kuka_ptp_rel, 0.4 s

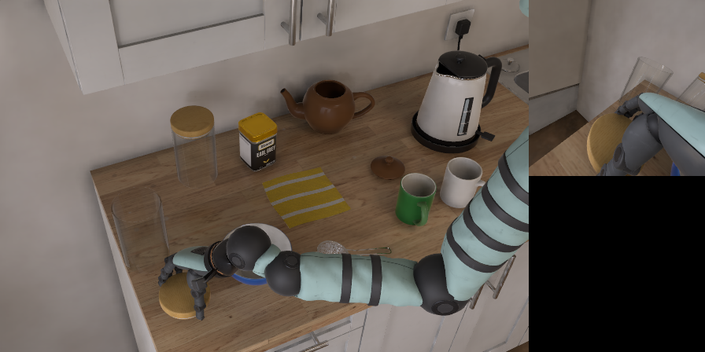R joints -61 9 91 30 -57 17, 324 447 61, -6 27 -96, 95 31 3, 93, tips 14 -8 124, 25 99 126, 5 101 125, -15 96 122, -37 90 109. Torso joints 467. Base. Camera -366 592 1042, 66 -30 -69, -42 -91 0

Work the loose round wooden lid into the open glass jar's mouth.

PTP_REL {A1 -2.51, A2 8.51, A3 5.54, A4 28.19, A5 -8.36, A6 -24.06}
GRIP(77.9)
